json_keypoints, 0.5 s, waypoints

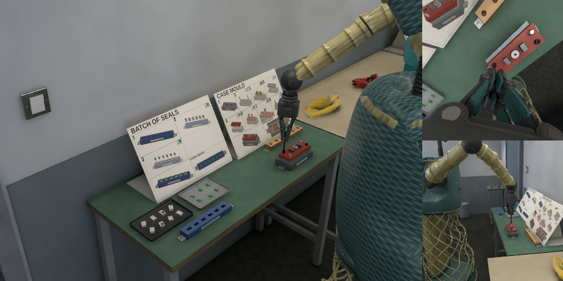R 667 -56 154, -6 6 -100, -64 -77 -1, 5. Base. Camera -655 904 1058, 78 -37 -50, -43 -90 0
{"arm": {"points": [673.6, -63.2, 273.4, 674.9, -46.4, 153.9, 659.1, -65.5, 153.6]}, "base": [0.0, 0.0, 0.000]}

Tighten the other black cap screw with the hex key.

{"arm": {"points": [673.2, -63.3, 269.4, 672.9, -48.4, 149.9, 660.2, -63.8, 149.7]}}
